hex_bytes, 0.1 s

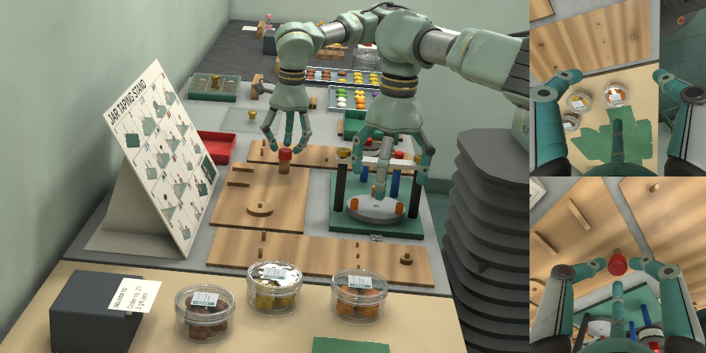R 86 604 1688, 0 100 0, 92 0 38, 40, tips 0 -28 147, 24 14 147, -24 14 147. L 236 483 1210, 0 100 0, 98 0 21, 109, tips 0 63 147, 54 -31 147, -54 -31 147. Base. Camera 1462, 2 38 93, 100 -6 0

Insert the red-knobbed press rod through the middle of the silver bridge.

8017FD82B7F67F9800B8980080080080080080080080080080080080080080080039D800800800800800800800800800800800800
